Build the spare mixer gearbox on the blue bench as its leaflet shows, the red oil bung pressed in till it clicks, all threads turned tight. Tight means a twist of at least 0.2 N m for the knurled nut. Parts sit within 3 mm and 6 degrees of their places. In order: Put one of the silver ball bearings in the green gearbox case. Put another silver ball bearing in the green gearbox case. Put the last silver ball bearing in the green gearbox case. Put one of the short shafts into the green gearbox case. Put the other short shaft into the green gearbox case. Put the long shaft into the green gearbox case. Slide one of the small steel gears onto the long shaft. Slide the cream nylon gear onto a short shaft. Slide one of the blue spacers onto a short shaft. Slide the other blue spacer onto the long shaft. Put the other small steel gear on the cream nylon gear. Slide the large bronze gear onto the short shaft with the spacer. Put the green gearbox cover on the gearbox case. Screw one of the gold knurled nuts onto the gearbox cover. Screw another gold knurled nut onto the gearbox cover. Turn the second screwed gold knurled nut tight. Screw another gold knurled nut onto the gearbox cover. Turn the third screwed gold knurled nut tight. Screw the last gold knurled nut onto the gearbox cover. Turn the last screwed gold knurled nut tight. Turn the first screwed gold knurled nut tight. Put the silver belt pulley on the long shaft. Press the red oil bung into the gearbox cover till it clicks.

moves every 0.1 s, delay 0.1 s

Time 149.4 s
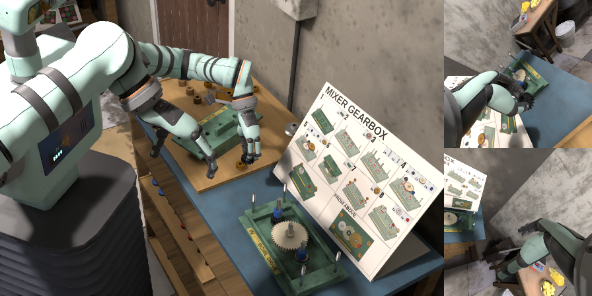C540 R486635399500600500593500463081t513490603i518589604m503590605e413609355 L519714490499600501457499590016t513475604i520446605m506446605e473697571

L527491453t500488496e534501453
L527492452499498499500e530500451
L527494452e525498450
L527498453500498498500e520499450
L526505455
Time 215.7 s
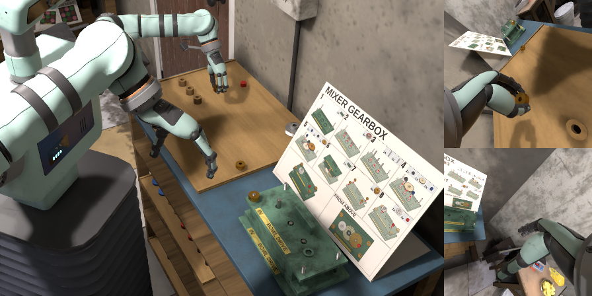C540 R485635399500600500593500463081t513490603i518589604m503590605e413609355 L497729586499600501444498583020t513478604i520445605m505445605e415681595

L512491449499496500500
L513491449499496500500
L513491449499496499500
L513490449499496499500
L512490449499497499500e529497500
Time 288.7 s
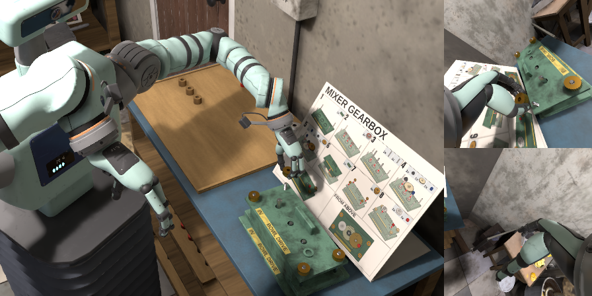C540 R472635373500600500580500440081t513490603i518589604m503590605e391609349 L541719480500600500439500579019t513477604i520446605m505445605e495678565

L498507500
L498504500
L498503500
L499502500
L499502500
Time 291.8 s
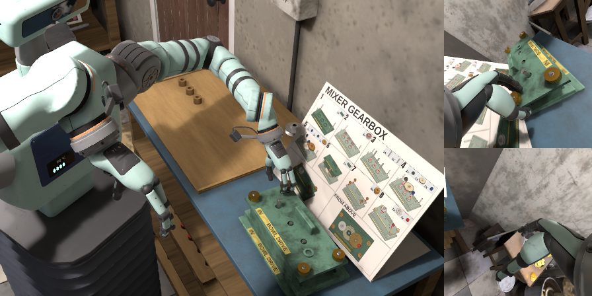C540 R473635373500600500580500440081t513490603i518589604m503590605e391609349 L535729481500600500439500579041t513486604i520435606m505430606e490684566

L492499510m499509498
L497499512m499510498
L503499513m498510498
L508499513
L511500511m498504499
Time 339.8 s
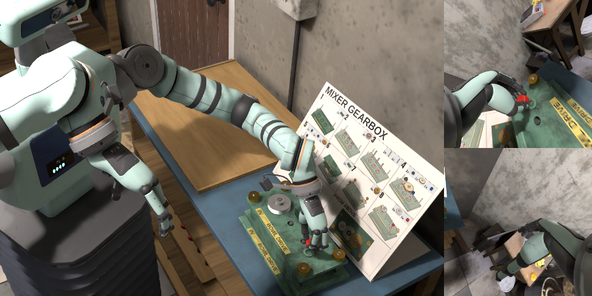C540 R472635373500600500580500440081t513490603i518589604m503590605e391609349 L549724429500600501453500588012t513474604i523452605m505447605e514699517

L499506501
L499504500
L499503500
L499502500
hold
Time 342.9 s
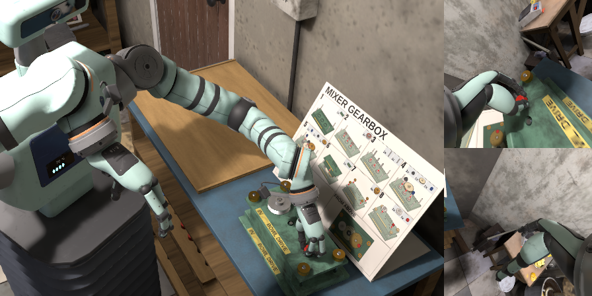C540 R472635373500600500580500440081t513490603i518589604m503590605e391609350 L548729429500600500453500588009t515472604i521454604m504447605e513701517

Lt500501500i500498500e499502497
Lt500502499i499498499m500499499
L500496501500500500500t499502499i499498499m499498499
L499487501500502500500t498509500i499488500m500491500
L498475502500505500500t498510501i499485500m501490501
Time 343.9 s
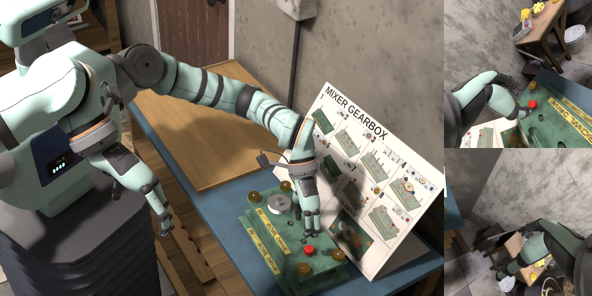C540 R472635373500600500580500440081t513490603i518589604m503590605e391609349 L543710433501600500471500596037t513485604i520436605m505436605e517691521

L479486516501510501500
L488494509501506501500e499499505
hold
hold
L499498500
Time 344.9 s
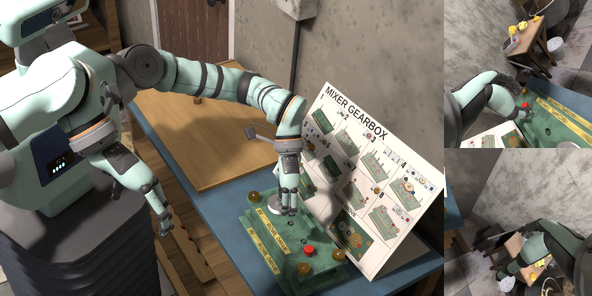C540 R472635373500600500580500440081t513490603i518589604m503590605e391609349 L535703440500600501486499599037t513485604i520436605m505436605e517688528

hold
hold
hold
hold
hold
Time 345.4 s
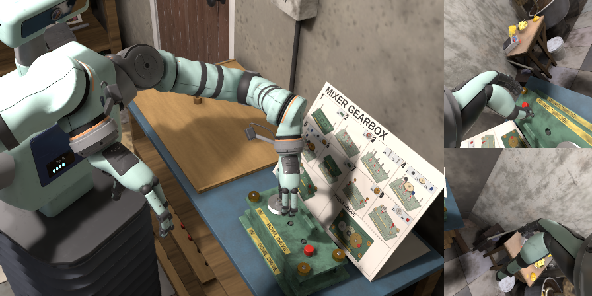C540 R472635373500600500580500440081t513490603i518589604m503590605e391609349 L535703440500600501486499599037t513485604i520436605m505436605e517688528

hold
hold
hold
hold
hold
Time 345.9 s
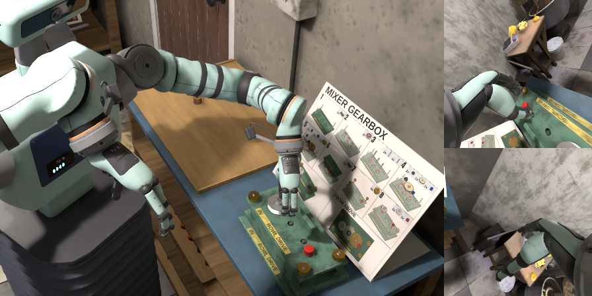C540 R472635373500600500580500440081t513490603i518589604m503590605e391609349 L535703440500600501486499599037t513485604i520436605m505436605e517688528

done
